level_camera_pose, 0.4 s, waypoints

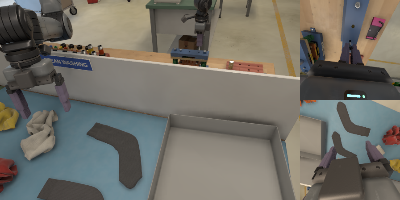R -300 341 376, 4 97 -24, -99 0 -16, 94. L 222 531 1031, 0 100 -1, 34 1 94, 11. Base. Camera 727, -6 66 75, 100 9 0
R425585344504597476401500484094 L556633508500600499534501594011 B500500500

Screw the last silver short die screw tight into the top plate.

L555635508500600499534501594000
